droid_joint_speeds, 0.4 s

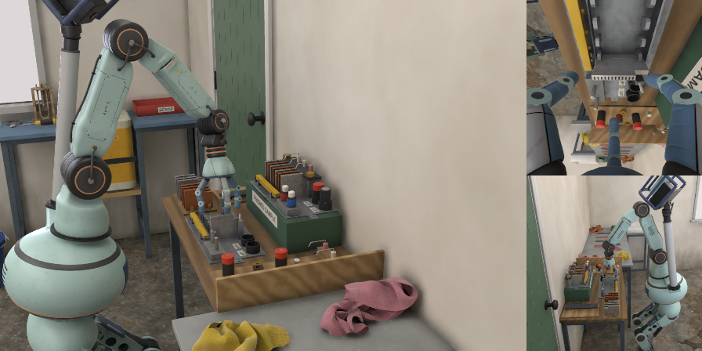R joints -8 6 127 -27 42 59, 339 -26 107, 0 -29 -96, 87 -48 15, 101, tips 0 -64 147, 51 30 147, -46 26 147. Torso joints 214. Base. Camera -87 -1645 782, 31 89 -33, 94 -33 -1

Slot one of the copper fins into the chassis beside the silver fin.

[-0.61, -0.03, -0.17, 0.10, 0.39, 0.45, 0.20, 0.000, 0.006, 0.000, 0.000, 0.000, 0.000, -0.003, 0.001, 0.001, 0.000, 0.000, 0.000, 0.000]
